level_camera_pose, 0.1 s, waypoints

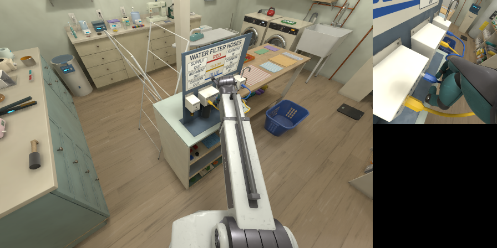R 203 589 695, -32 94 14, 80 19 56, 8, tips 18 29 104, 18 68 105, 6 36 86, -9 32 78, -18 33 70. Base. Head 0 49. Camera 1682, 0 75 66, 100 0 0
R551647424468594514580519556008t500500500i500500500m500500500r500500500l500500500 B500500500 E500500

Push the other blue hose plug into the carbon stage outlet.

R551648424468594513580519557009t500499500m500500501r500499499 E501495
